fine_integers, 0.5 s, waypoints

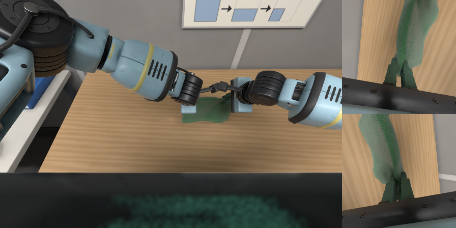R 515 -213 977, 57 17 -81, 82 0 57, 10. L 513 -74 974, 56 -16 -81, -82 0 -57, 10. Base. Head 0 52. Camera 89 0 1434, 62 0 -79, 0 -100 0
51517,-21303,97737,18714,19766,7708,983,51258,-7441,97397,-18771,19735,-7617,1003,0,0,0,1,9076

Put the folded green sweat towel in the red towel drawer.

51527,-21361,97779,18690,19806,7647,620,51306,-7388,97408,-18843,19724,-7566,697,-1229,-1494,0,-5,9076
